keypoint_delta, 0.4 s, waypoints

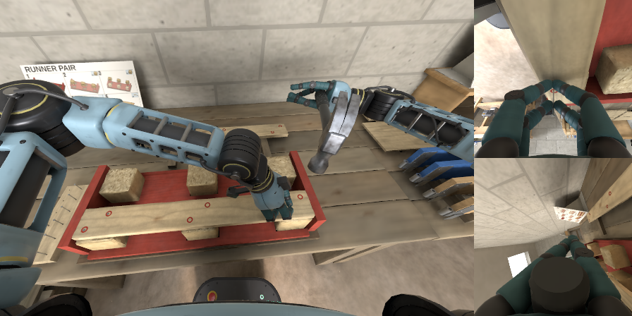R 174 261 466, -95 -1 32, -11 95 -30, 0, tips 19 22 128, 19 31 141, -19 11 139, -19 -10 139. L 112 411 177, 49 87 -4, 8 0 100, 0, tips 18 6 131, 19 -8 131, -19 -7 131, -19 9 131. Base. Head 0 50. Camera 514, 0 77 63, 100 0 0

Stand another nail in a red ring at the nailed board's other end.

R500498499500502501500502500t500533464i499442480m499492498 L500500500501501512499501488t500508500i500493500m500493500r500505500 B500500500 E500500
